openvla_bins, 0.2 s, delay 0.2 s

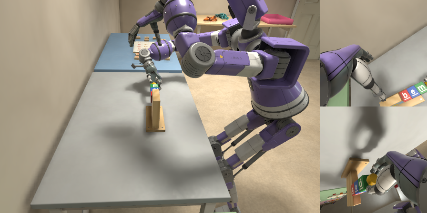R -35 -115 1201, 7 53 -84, 55 69 48, 38, tips 15 21 124, 24 73 125, 6 73 125, -10 40 66. L -60 -268 931, -4 84 53, 100 0 7, 96, tips 15 12 123, 21 -106 124, 4 -106 125, -13 -107 122. Base. Camera 655, 4 -84 -53

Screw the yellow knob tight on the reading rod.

128 128 128 124 85 192 100 128 128 128 128 128 128 128 128 128 128 128 128 128 128 128 128 128 128 255 128 128 128 128 128 128 128 128 128 128 128 128 128 128 128
